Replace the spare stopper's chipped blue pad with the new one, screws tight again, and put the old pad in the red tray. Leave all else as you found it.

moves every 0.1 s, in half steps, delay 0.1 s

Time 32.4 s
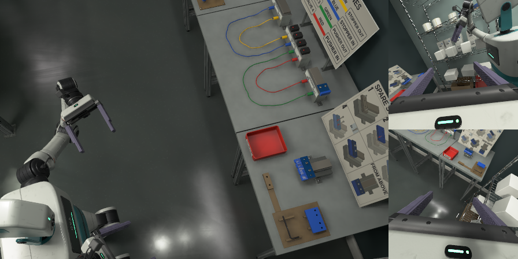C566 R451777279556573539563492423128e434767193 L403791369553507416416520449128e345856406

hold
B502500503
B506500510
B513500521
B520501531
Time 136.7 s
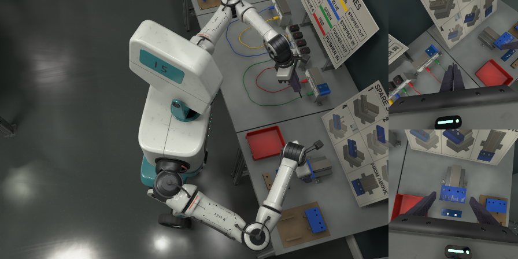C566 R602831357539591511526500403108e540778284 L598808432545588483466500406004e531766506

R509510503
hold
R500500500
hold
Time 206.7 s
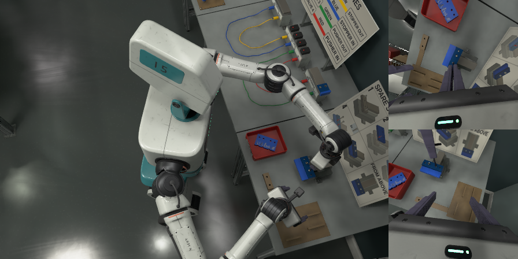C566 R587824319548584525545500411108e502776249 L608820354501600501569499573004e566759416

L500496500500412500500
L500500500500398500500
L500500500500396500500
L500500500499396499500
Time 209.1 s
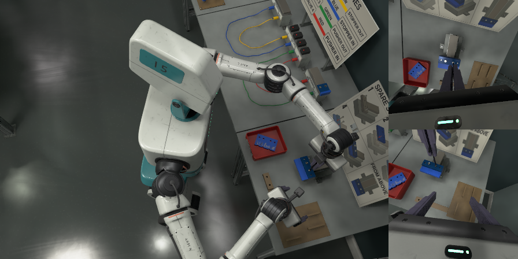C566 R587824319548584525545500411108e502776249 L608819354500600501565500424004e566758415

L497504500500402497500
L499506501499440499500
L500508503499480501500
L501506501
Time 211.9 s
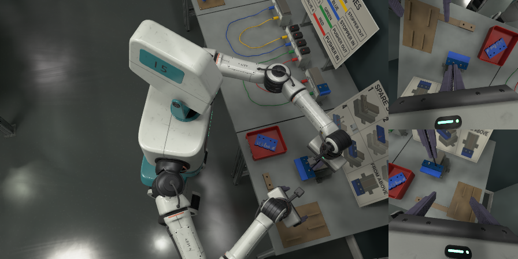C566 R587824319548584525545500411108e502776249 L608820354500600501443499582004e566759415

L500500500500606500500
L500500500501606501500
L500500500501606501500
L500500500501606501500
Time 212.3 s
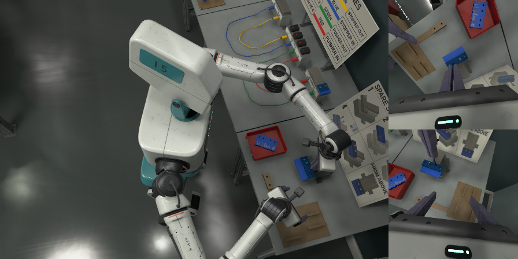C566 R587824319548584525545500411108e502776249 L608821354501600501521499598004e566759416

L500498500501596501500
L500494500500554500500
L500488500500504500500
L500488500500452500500
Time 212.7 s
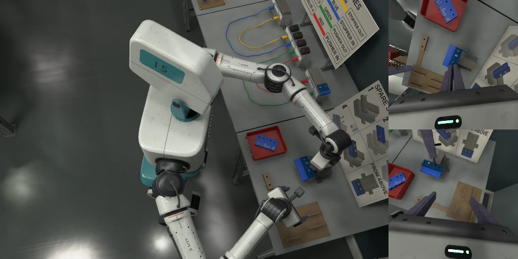C566 R587824319548584525545500411108e502776249 L608820354501600501568499573004e566759416

L500496500500412500500
L500500500499398499500
L500500500499396499500
L499500501499396499500
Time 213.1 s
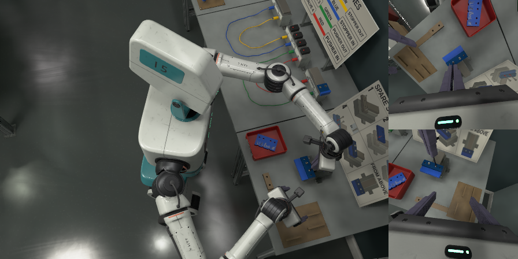C566 R587824319548584525545500411108e502776249 L608819354501600501510499600004e566758415

L500500500500396500500
L501500499500396500500
L500500500499396499500
L500500500499396499500
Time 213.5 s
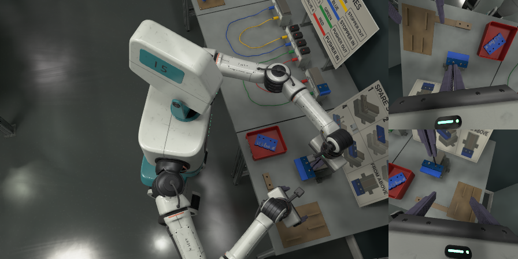C566 R587824319548584525545500411108e502776249 L608819354500600501435499576004e566758415

L500500500499396499500
L500500500500394500500
L500500500500394500500
L500500500499396499500
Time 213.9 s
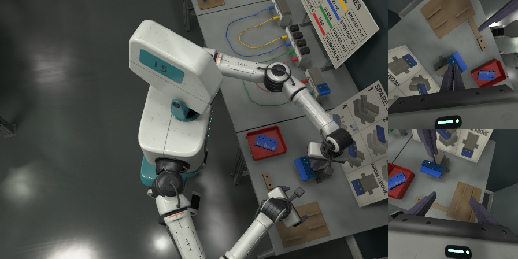C566 R587824319548584525545500411108e502776249 L608819354500600501400500505004e566758415

L500500500500396497500
L501500501500396500500
L501500499500396500500
L500500500499396499500e503508500
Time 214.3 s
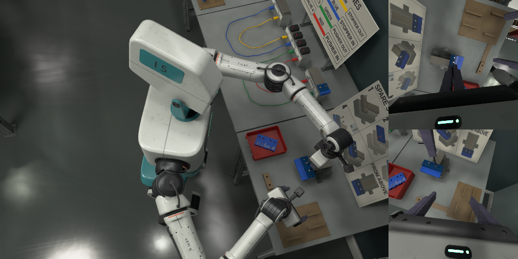C566 R587824319548584525545500411108e502776249 L608819354500600501427501431004e566757415

L499500501500394497500
L500500500500394500500
L500500500500396500500
L500500500500396500500
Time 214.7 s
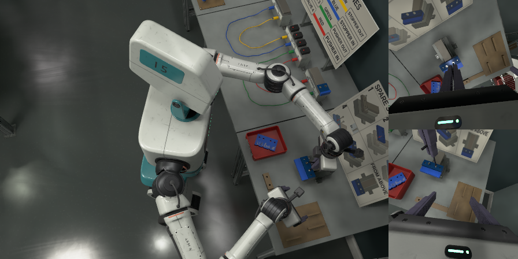C566 R587824319548584525545500411108e502776249 L608819354500600501500501400004e566758415

L500500500501396499500
L500500500501396499500
L499500501499394499500
L499502501499394499500
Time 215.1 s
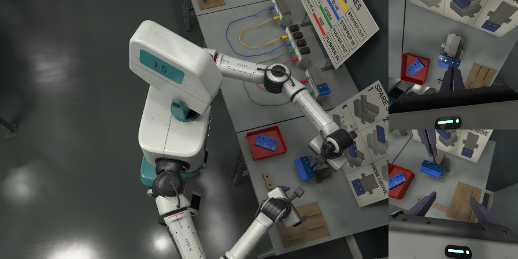C566 R587824319548584525545500411108e502776249 L608819354500600501572500431004e565758415

L500504500500402500500
L500506500500440500500
L500508500
L500506500500498500500
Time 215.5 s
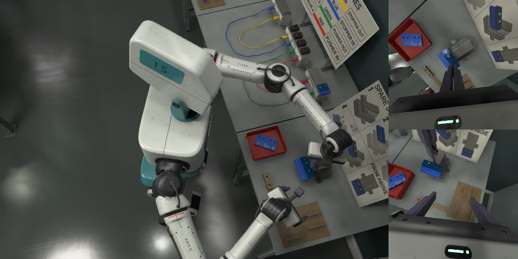C566 R587824319548584525545500411108e502776249 L608820354501600501598500481004e566759416

hold
hold
L500500500500546500500
L500500500500590500500
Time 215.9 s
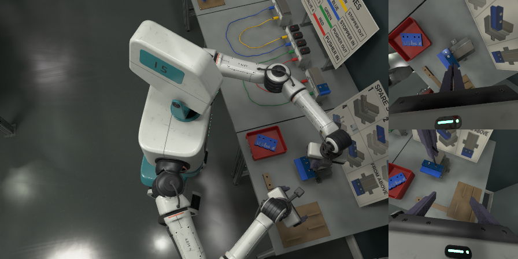C566 R587824319548584525545500411108e502776249 L608820354500600501597500476004e566759415

L500500500501604501500
L500500500501604501500
L500500500500604500500
L500500500500606500500
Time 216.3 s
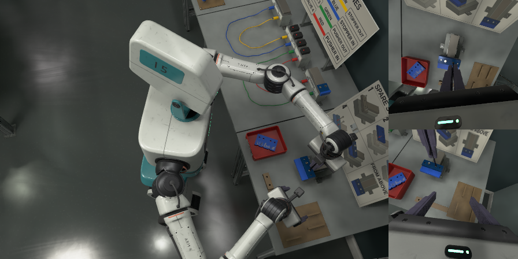C566 R587824319548584525545500411108e502776249 L608821354500600501551501414004e566759415

L500500500501606501500
L500500500501606501500
L501500501500606503500
L501500501499606501500
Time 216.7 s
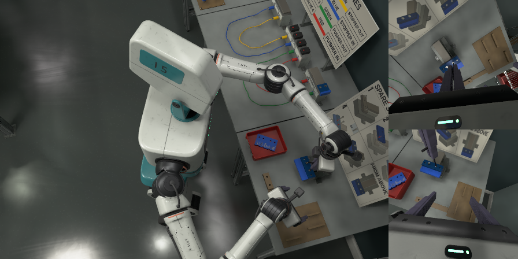C566 R587824319548584525545500411108e502776249 L608821354501600501472501404004e566759415

L500500500500606500500
L500500500501606499500
L500500500501606501500
L500500500501606501500
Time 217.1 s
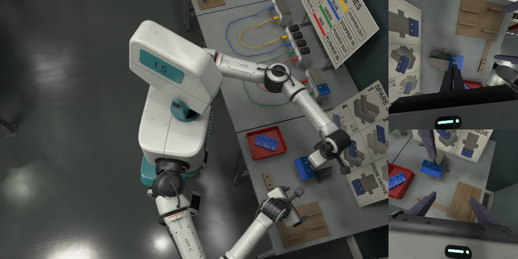C566 R587824319548584525545500411108e502776249 L608821354501600501411501455004e566759416

L500500500500604500500
L500500500500606500500
L500500500501606501500
L500500500501606501500
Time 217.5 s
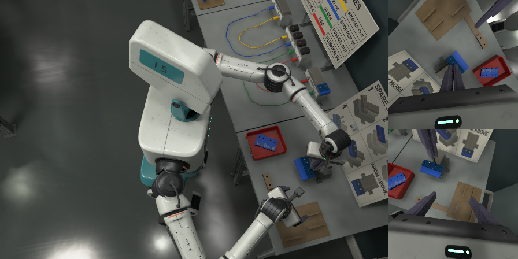C566 R587824319548584525545500411108e502776249 L608821354501600501406500535004e566759416

L500500500501606501500
L501500501500606503500
L500500500501606501500
L500500500500606500500
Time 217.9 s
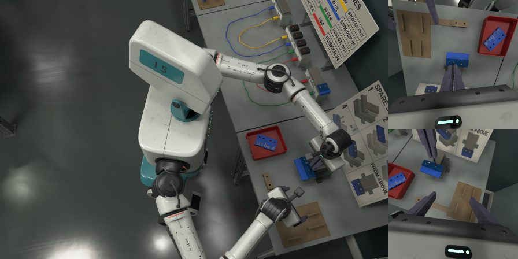C566 R587824319548584525545500411108e502776249 L608821354500600501461499592004e566759415

L500500500500606500500
L500500500501604501500
L500500500501606501500
L500500500501598501500
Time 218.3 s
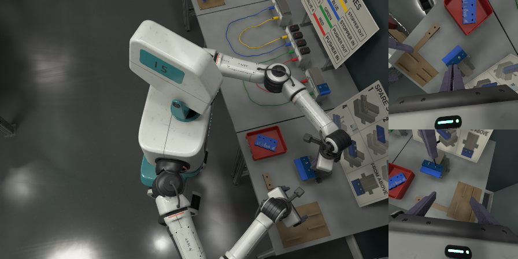C566 R587824319548584525545500411108e502776249 L608821354500600501541499591004e566759415

L500494500500554500500
L500488500500502500500
L500488500500450500500
L499498501499414499500
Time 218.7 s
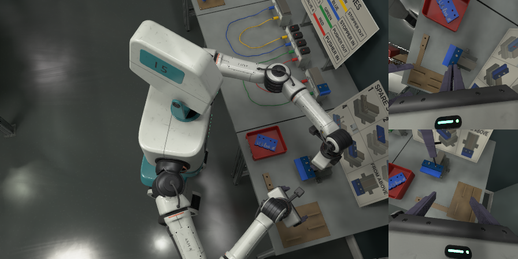C566 R587824319548584525545500411108e502776249 L608819354500600501562499578004e566758415

L500500500499400499500
L500500500500396500500
L500500500500396500500
L500500500499396499500
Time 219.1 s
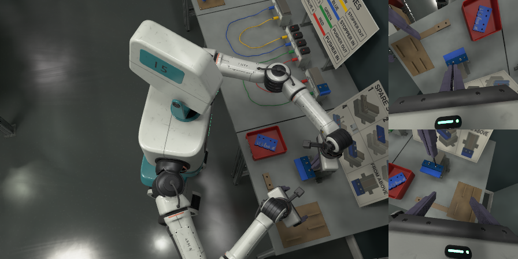C566 R587824319548584525545500411108e502776249 L608819354500600501490499599004e566758415

L500500500499396499500
L501500499500396500500
L501500499500394500500
L499500501499394499500
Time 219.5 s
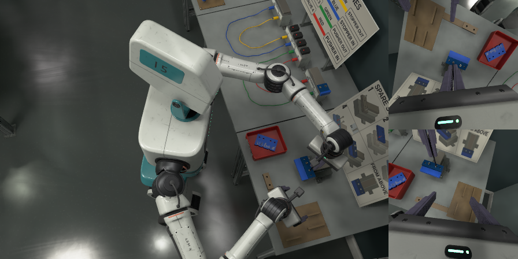C566 R587824319548584525545500411108e502776249 L608819354500600501421499561004e566758415

L499500501499396499500
L501500499500396500500
L501500499500396500500
L499500499500396497500
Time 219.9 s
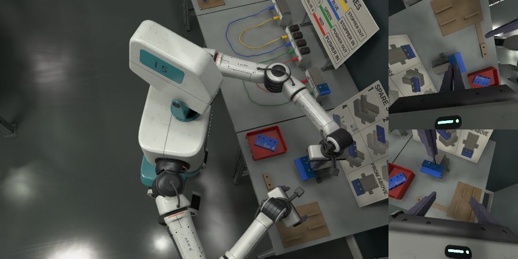C566 R587824319548584525545500411108e502776249 L608819354500600501401500485004e566758415

L499498501500394497500
L500498503499394499500
L501500499500396500500
L501502499500396500500
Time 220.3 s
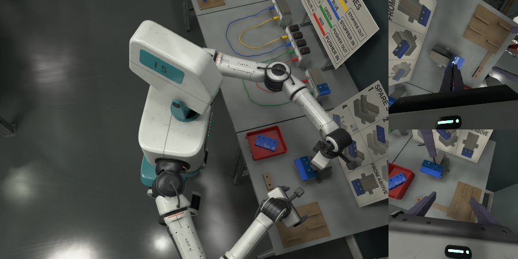C566 R587824319548584525545500411108e502776249 L608819354501600501443501418004e566758416

L500500500500396500500
L500500503499396499500
L500500500500396497500
L499500499501394499500e499506496
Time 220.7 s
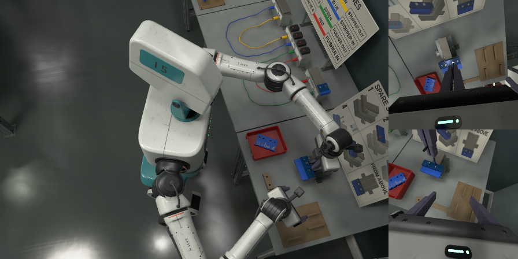C566 R587824319548584525545500411108e502776249 L608819354501600500520500402004e566757416

L500498500500394500500
L500500500500396500500
L501502501500396500500
L499504501499402499500
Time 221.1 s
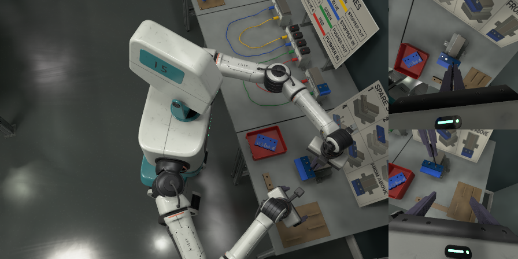C566 R587824319548584525545500411108e502776249 L608819354500600501585500447004e566758415

L500508500500440500500
L500510500500480500500
hold
hold
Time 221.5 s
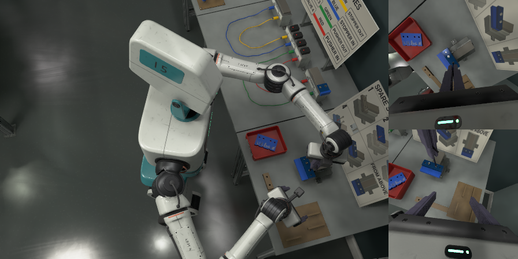C566 R587824319548584525545500411108e502776249 L608821354500600501598500482004e566759415

hold
L500500500500544500500
L500500500501586501500
L500500500501600501500
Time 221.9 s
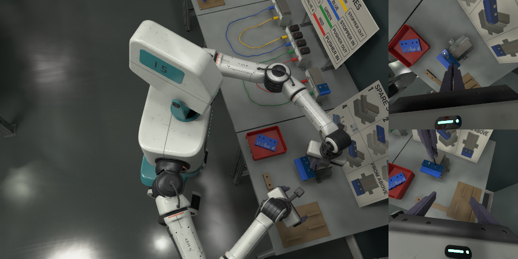C566 R587824319548584525545500411108e502776249 L608821354500600501591500459004e566759416

L500500500500600500500
L500500500500600500500
L500500500501600501500
L500500500501600501500
